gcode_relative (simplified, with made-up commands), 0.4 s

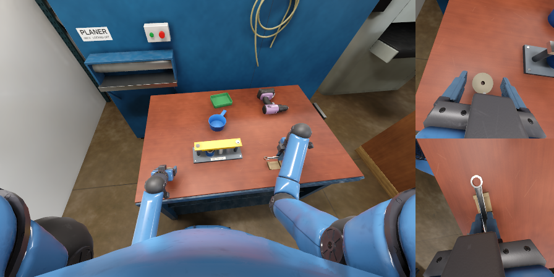R 498 -397 102, 0 0 -100, 100 7 0, 13. L 438 216 76, 64 5 -77, 7 -100 0, 78. Base. Head 0 55. Camera 102 -1 845, 57 0 -82, 0 -100 0

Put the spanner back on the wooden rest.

T1 G91 G1 X-0.5 Y-0.6 Z-63.2 A0.2 B0.3 C0.8 S0.2
